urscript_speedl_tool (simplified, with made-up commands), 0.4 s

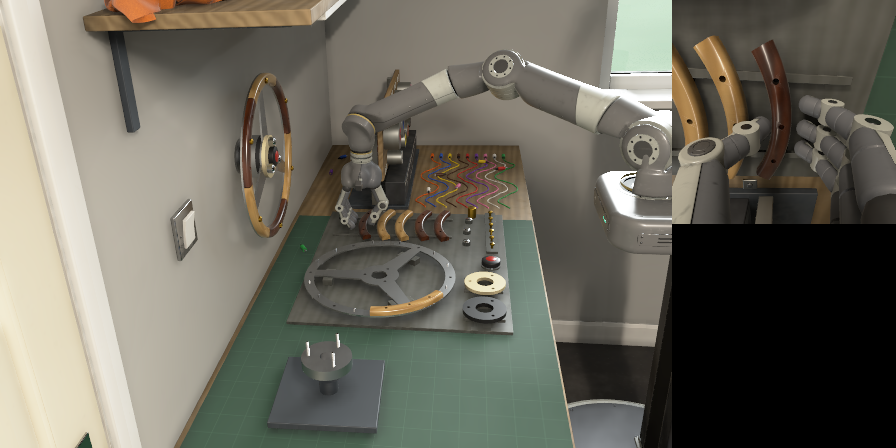R 26 842 1808, -3 100 0, -99 -3 17, 29, tips 0 -27 176, 30 25 178, 0 25 178, -30 25 178. Base. Camera 879, -2 43 90, 100 6 0

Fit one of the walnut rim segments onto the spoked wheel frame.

speedl(in_tool([0.000, 0.000, 0.004, 0.00, 0.00, 0.00]), a=5)
rq_move(209)
set_thumb([0.000, 0.005, 0.000])
set_index([0.000, -0.005, 0.000])
set_middle([0.000, -0.004, 0.000])
set_ring([0.000, -0.005, 0.000])
set_base([0.000, 0.000, 0.000])
